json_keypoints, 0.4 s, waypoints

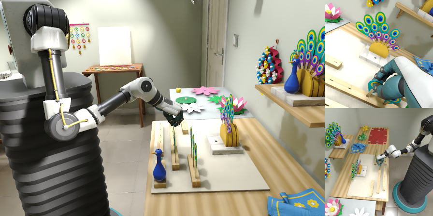R 402 -314 919, 20 15 -97, 81 -59 8, 0, tips 15 40 124, 23 51 125, 6 51 125, -10 40 63, -21 39 57. Base. Camera -149 -1041 1332, 53 77 -35, 82 -57 -4
{"arm": {"points": [378.3, -331.8, 1035.8, 393.7, -308.5, 918.7, 409.9, -320.3, 920.2], "thumb": [14.9, 40.0, 124.0], "index": [23.4, 51.3, 125.2], "middle": [6.3, 51.3, 125.1], "ring": [-9.7, 40.0, 63.1], "little": [-21.1, 39.4, 57.0]}, "base": [0.0, 0.0, 0.000]}

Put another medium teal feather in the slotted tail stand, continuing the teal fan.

{"arm": {"points": [412.6, -378.7, 1107.3, 437.0, -342.7, 995.0, 453.0, -354.6, 996.5], "thumb": [17.0, 55.8, 117.8], "index": [21.3, 43.7, 121.9], "middle": [5.6, 44.3, 121.5], "ring": [-9.7, 40.0, 59.6], "little": [-20.4, 40.0, 54.2]}, "base": [-0.1, -0.1, 0.000]}
